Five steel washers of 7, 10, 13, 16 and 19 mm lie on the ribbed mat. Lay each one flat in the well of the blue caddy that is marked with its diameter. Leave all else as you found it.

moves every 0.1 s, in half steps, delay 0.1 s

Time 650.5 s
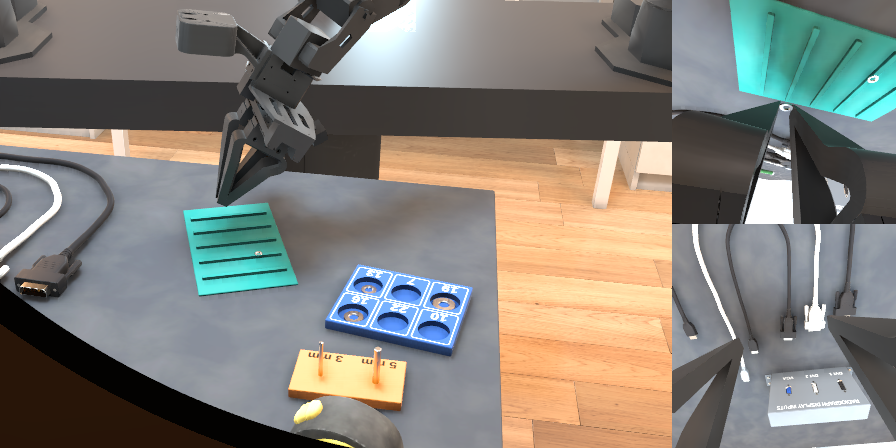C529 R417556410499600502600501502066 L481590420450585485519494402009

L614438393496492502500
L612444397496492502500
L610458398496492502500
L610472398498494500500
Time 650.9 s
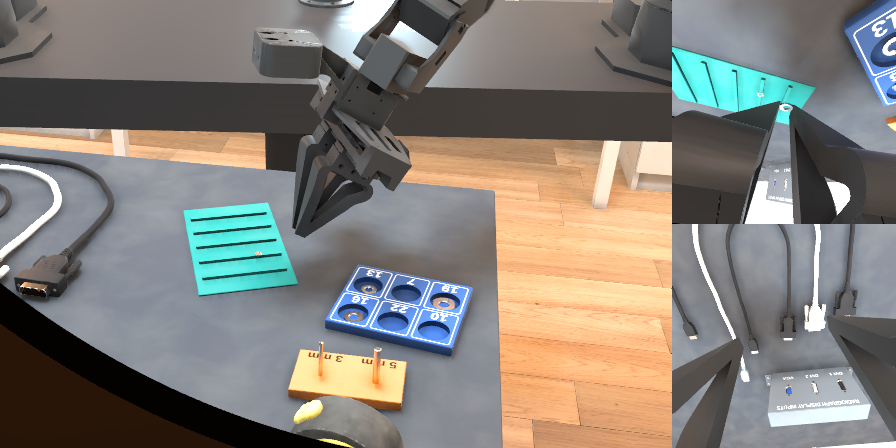C529 R417556410499600502600501502066 L498589406452587484523495403009

L610476398498494500500
L606478400498494500500
L595486412498494500500
L576488428
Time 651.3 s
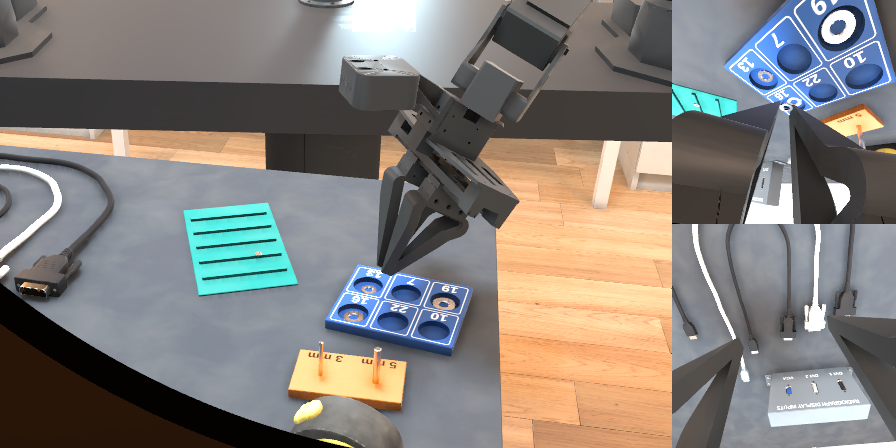C529 R417556410499600502600501502066 L516589392455588484525496403009

L537490452496496502500
L502490472
L481488487
L475486491494502504500
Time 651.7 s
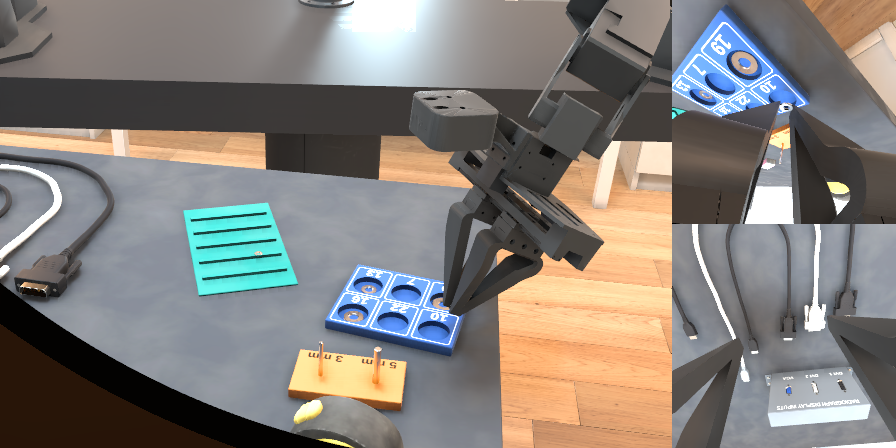C529 R417556410499600502600501502066 L526592384456589484528496404009

hold
hold
hold
hold
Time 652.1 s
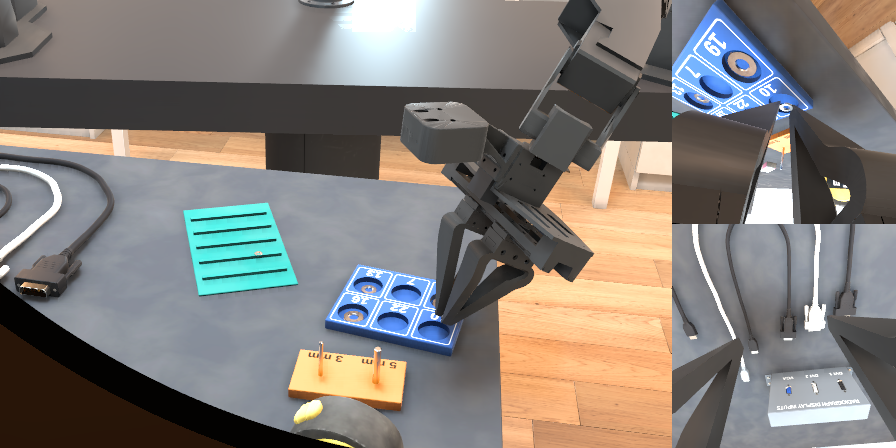C529 R417556410499600502600501502066 L525594384456589484528496404009

L481476491
L479480489494500504500
L477484489
L477484491
hold
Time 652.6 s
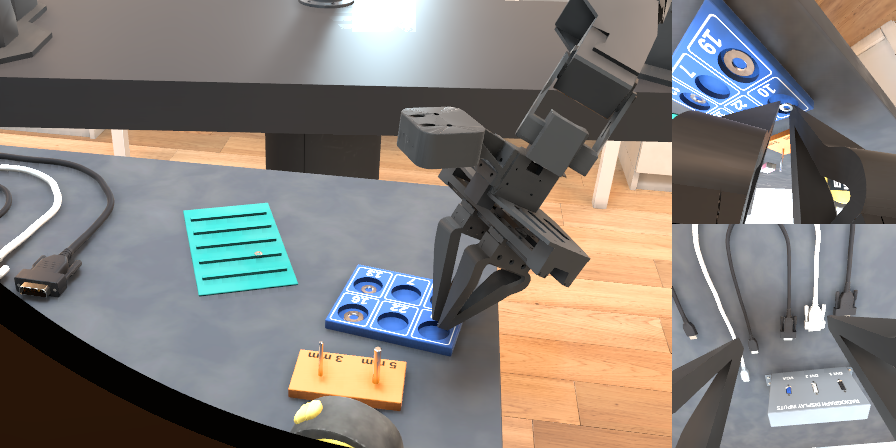C529 R417556410499600502600501502066 L524595383456588484528496404009

hold
hold
hold
L489464489
L491458488492500504505
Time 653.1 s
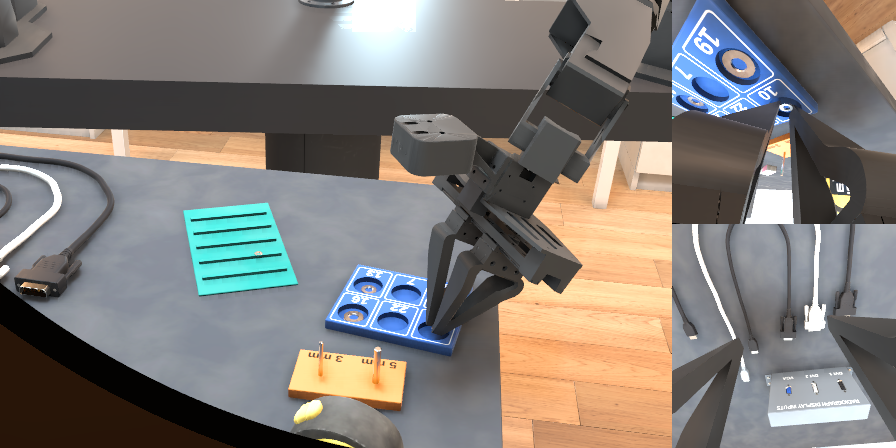C529 R417556410499600502600501502066 L523596384456588484528496404009

L493458488
L493456486
L491438484490500507500
L485418485488500509500
L470406500
